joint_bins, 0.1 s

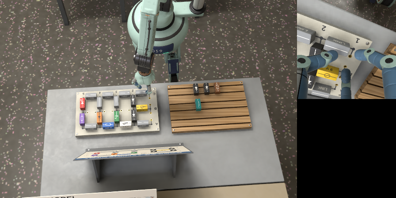R joints 15 18 132 6 22 -101, 323 -96 875, 0 0 -100, 16 99 0, 34, tips 0 -25 146, 22 11 146, -22 11 145. Torso joints 270. Base. Camera 1230 -128 2478, -46 2 -89, 7 100 -1

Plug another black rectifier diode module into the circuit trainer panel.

116 126 131 122 127 169 69 128 128 128 128 128 128 128 128 128 128 128 128 128
